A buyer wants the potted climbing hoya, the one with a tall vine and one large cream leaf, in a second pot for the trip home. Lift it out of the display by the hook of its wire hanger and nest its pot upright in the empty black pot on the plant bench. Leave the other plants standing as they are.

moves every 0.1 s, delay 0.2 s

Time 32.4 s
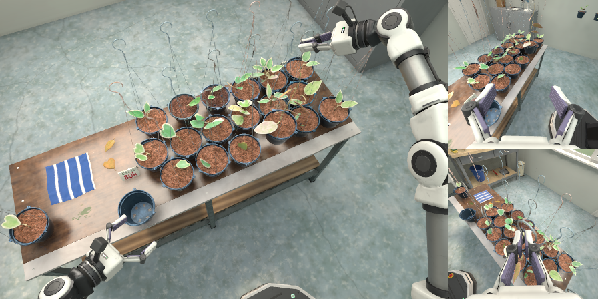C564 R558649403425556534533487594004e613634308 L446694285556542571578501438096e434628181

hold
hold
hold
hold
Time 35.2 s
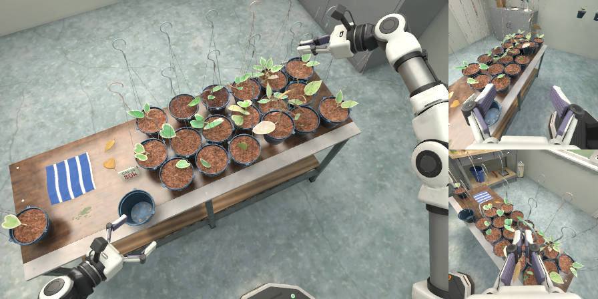C564 R558653403424555535533486593004e614633307 L446694285556542571578501438096e434628181

R502531497
R502525498500500500500
R502518497
R502512497
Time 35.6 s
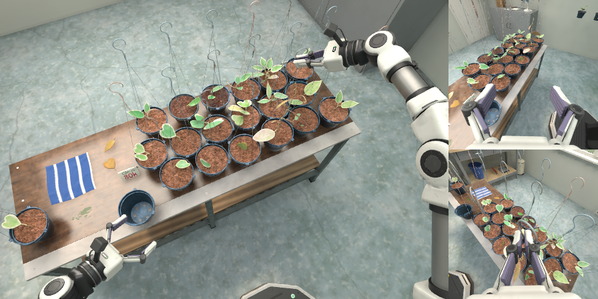C564 R558666403425556534533487594004e616632306 L446694285556542571578501438096e434628181

R501509497
R501504498
R501501498500500500540
R502500498500500499540
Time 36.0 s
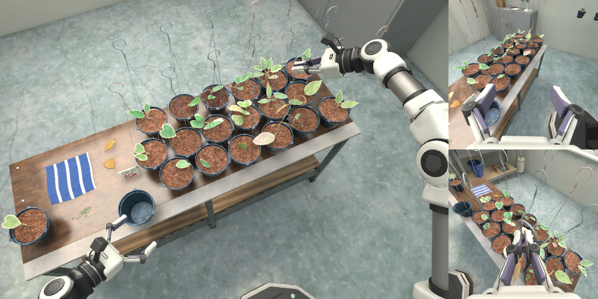C564 R558672403425557534533487594004e616633307 L446694285556542571578501438096e434628181

R501499498500500500540
R501499498500500500522
R501500499
hold
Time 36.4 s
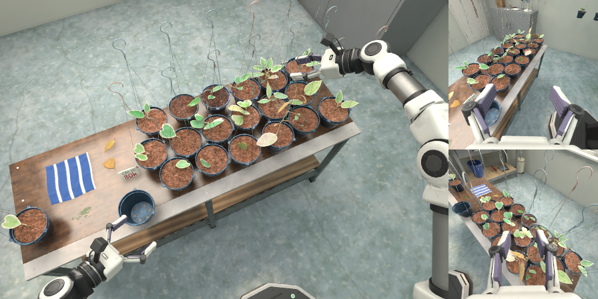C564 R558672402425557534533487594050e616633307 L446694285556542571578501438096e433628181

R502499498500500500504
R507496496
R513492493499500500505
R520489489498502501500
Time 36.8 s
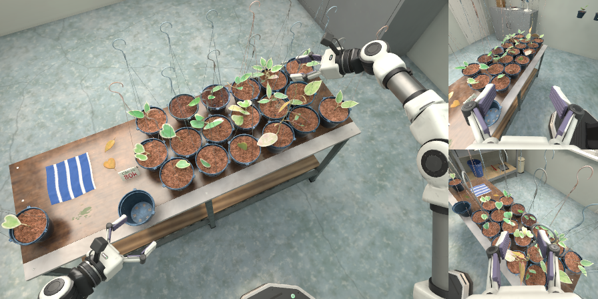C564 R558672402425557534533487594054e616632307 L446694285556542571578501438096e434628182

R526489486496505502500
R527491486494507503500
R523495487493508503500
R516498490494506502500
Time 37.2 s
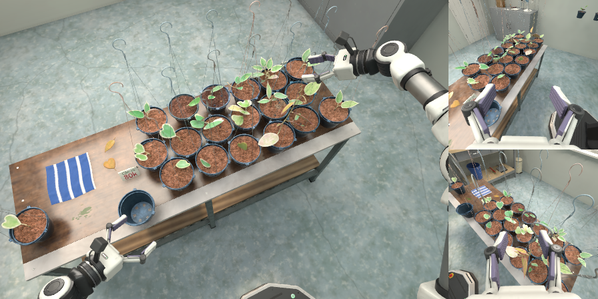C564 R567668398426557536537491592059e623627303 L446694285556542571578501438096e433628181

R510499494495505501500
hold
R501500498
hold
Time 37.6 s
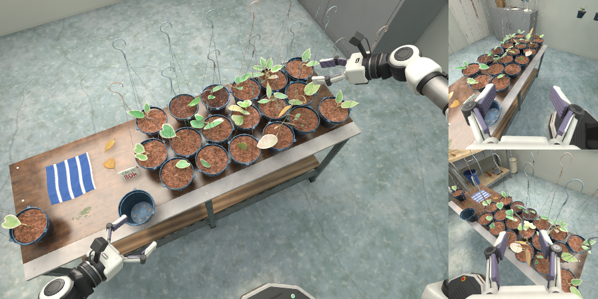C564 R573667395427557537545499589059e630622298 L446694285556542571578501438096e434628182

R501499498
hold
hold
R501499500
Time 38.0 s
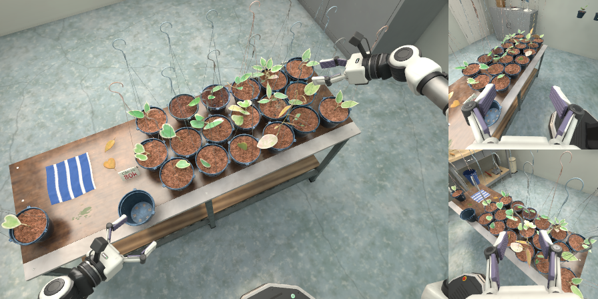C564 R573667395427558537546500589059e630622298 L446694285556542571578501438096e434628182

hold
R501499500
hold
hold
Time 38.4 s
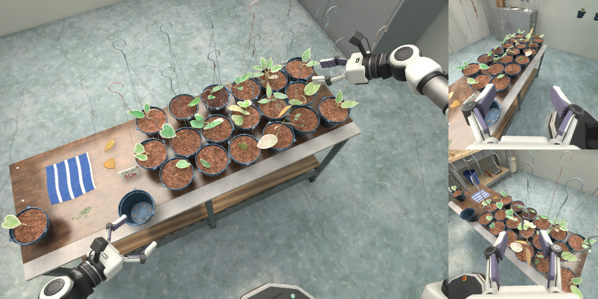C564 R573667395427558537546500589059e630622298 L446694285556542571578501438096e434628182

R497503500500500500497
R491507503500500500489
R484513507
R480517509500500501495
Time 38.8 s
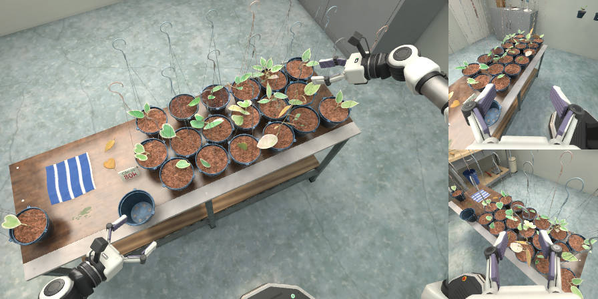C564 R573668395427558537546500589059e630623299 L446694285556542571578501438096e434628182

R480517509
R484513507501500500497
R489510504
R492507502
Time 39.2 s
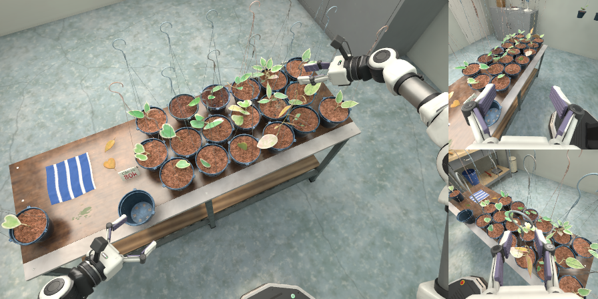C564 R563675400427558537545500589040e622627303 L446694285556542571578501438096e434628182

R496504501
hold
hold
R501498499500500501460
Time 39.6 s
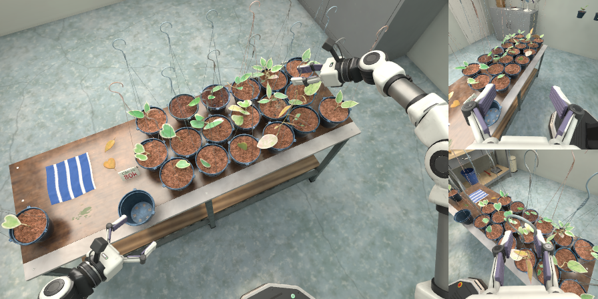C564 R560678401427558537545500589040e619630305 L446694285556542571578501438096e434628181

hold
hold
hold
hold
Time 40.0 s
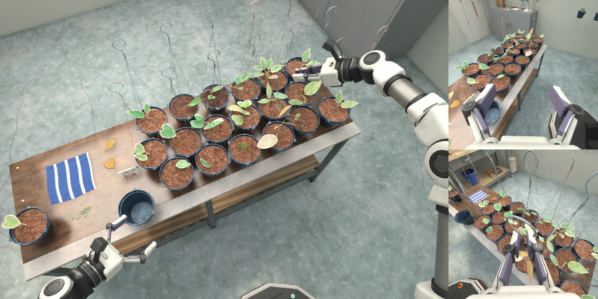C564 R560678401427557537545500589002e619630305 L446694285556542571578501438096e434628182

hold
hold
hold
R501494499
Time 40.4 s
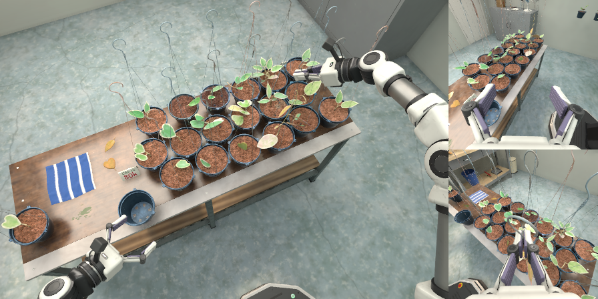C564 R560678401427557537545500589001e619630305 L446694285556542571578501438096e434628182

R501488499
R501478498
R501471498
R501462498
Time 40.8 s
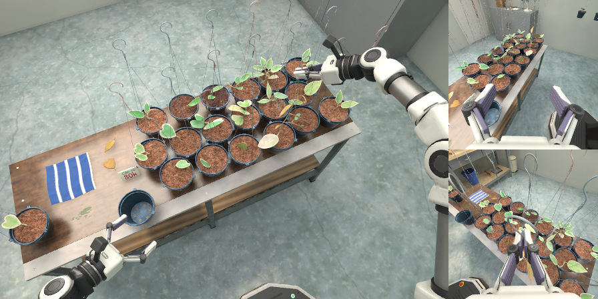C564 R560675401427558537545500589001e618630305 L446694285556542571578501438096e434628182

R501457498
R501457499
R501463499
R501472499
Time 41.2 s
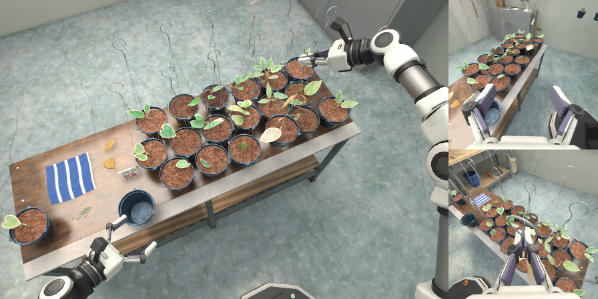C564 R560660401427558537545501589001e617628303 L446694285556542571578501438096e434628181

R501481499
R501490499
hold
hold
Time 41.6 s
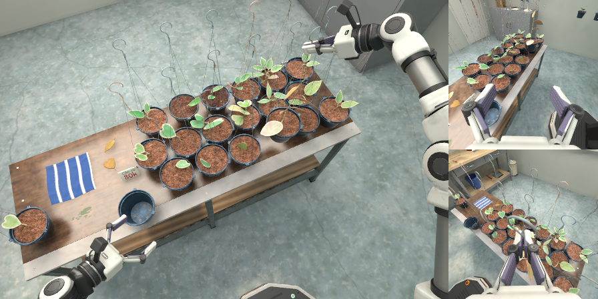C564 R560650401427558537545500589001e616628304 L446694285556542571578501438096e434628182

hold
R502498491500499500500
R503498484500496500500
R505498474500493500500
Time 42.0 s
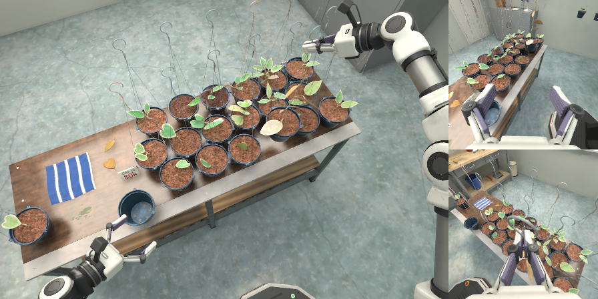C564 R560649401427557537545500589001e616628304 L446694285556542571578501438096e434628181

R507499465499490499500 L502498498
R508498456500488500500 L505495500499501501500
R507498449499485499500 L510490502498501502494
R502498445499484500500 L517483505495502504500
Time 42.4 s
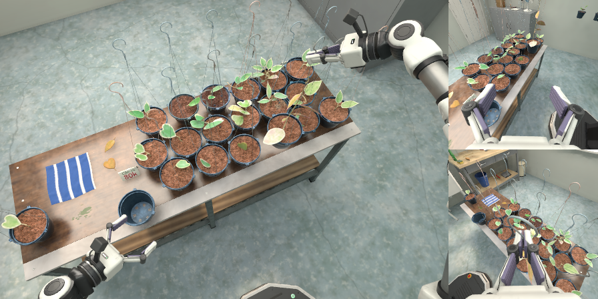C564 R562649390423557530536499593001e621621297 L447693285556542571578501438096e434628181

R495499445498484500500 L523477508493502505489
R486499448499485500500 L527470512492502506500
R478499453499486499500 L529467513491501506493
R469499458499489499500 L529465514491500506500
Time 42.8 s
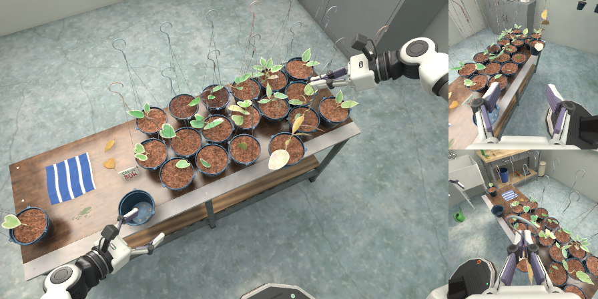C564 R561649367418556513515499599001e629611286 L454686288556551566576500436083e442619186

R461499462499491499500 L527464515492499506494
R455498467500492499500 L524462516494498506500
R453498471500493499500 L522461517495497505493
R451499473500494499500 L522461518496497504500
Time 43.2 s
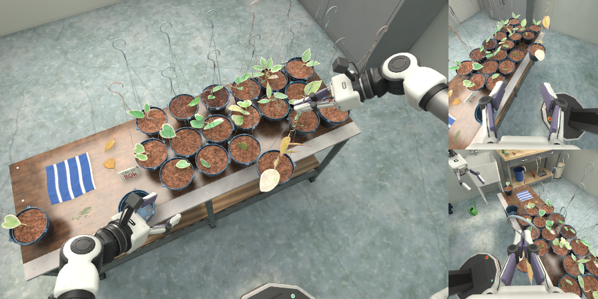C564 R546650351418557500500500600001e622605278 L466671295549565558577499436070e464604196

R451499473500494499500 L522460518497497503495
R451499473500494500500 L522459517498497502500
R452499473500495500500 L521458516498498501494
R453498474500495500500 L520458515499498501500
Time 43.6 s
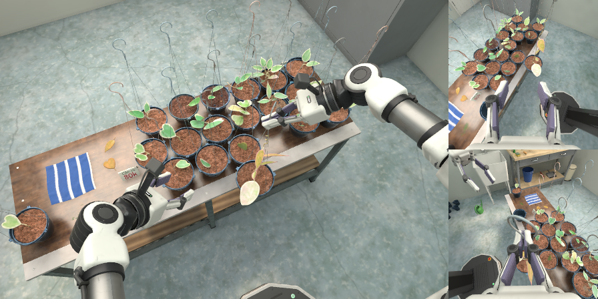C564 R526649339418557493492500600001e605603273 L475654303542572556580500440057e483598202

R454498474500495500500 L520458514500498501497
R460499477500495500500 L519462511
R468499481500496499500 L516467509501499499500
R477499486500497499500 L512474506
